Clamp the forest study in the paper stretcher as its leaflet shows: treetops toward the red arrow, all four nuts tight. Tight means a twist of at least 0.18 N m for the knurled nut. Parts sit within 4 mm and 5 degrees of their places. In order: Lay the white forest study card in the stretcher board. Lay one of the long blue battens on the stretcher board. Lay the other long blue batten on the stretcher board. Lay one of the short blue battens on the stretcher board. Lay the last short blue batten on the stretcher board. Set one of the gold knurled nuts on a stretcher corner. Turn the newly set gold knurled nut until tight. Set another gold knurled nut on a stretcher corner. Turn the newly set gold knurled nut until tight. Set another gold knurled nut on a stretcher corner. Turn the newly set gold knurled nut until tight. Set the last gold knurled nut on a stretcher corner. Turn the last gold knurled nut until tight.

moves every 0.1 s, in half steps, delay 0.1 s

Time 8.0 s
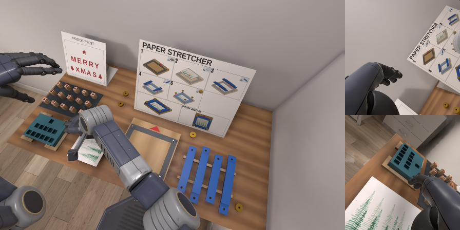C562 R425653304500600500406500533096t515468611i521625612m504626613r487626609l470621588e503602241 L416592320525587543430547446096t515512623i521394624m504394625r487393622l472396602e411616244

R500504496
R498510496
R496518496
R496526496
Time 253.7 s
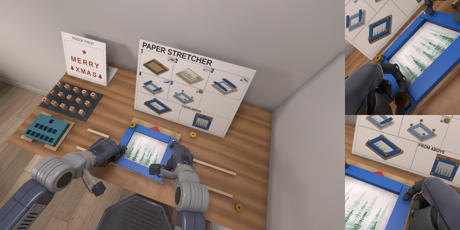C562 R501656287460590515536500593044t517508624i515589624m506543574r490540566l478539559e505613177 L451659287500600500444500417007t508469607i527438608m507455570r490459562l478460556e398607198

Lt497501500i502499500
Rt498502500 Lt497503500i503497500
Lt500503499i501497499
Lt505503500i496495500
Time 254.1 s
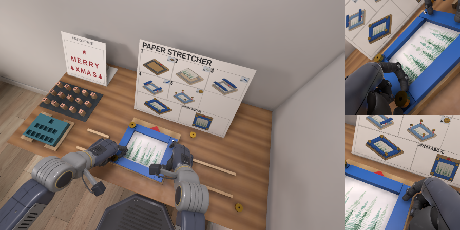C562 R501656287460590515536500593044t517507624i515589624m506543574r490540566l478539559e505613177 L451660287500600500444500417009t504470607i530437608m507455570r490459562l478460556e398607198

Lt510503500i490495500
Ri498496500 Lt512503500i488496500
Lt510501500i492500500
Lt505498499i497504499
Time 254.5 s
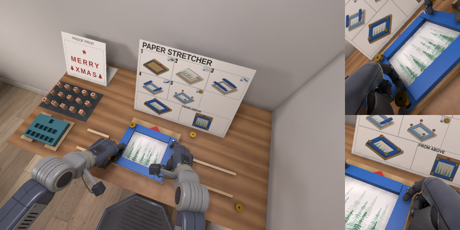C562 R501656287460590515536500593044t517507624i515589624m506543574r490540566l478539559e505613177 L451660287500600500444500417015t516474607i519431608m507455570r490459562l478460556e398607198

Lt501494499i500508499
Rt498502500 Lt500492498i501509498
Lt499493498
Lt498493498
Rt497501500 Lt497493498i502507498
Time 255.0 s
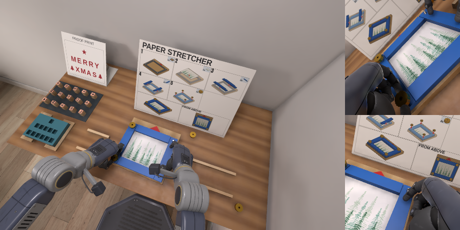C562 R501656287460590515536500593044t517507624i515589624m506543574r490540566l478539559e505613177 L451660287500600500444500417011t518472607i518436608m507455570r490459562l478460556e398607198

Lt496493498i503507498
Ri499496501 Lt496492497i505508497
Lt496491498i505508497
Lt497491498i504509497
